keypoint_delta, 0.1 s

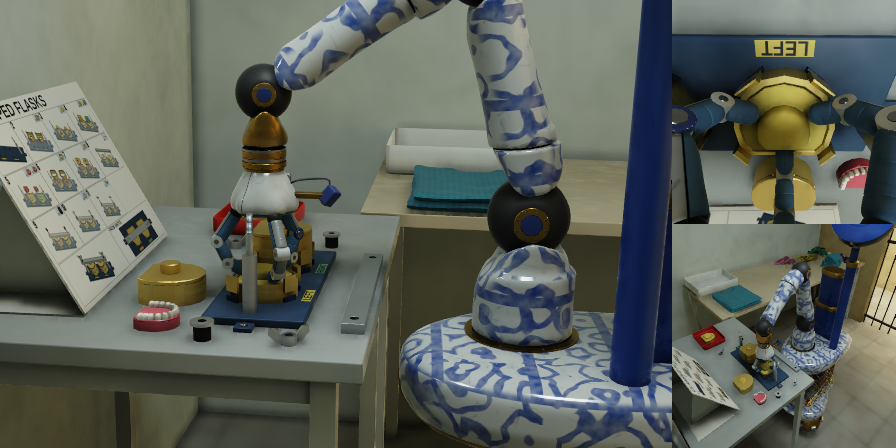R -91 382 1265, 1 100 0, -60 1 -80, 47, tips 0 -32 133, 27 16 133, -26 16 133. Base. Camera 420, 0 24 97, 100 -2 0

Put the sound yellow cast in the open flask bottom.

R499491500504499503498500496t500500500i500500500m495503504 B500500500
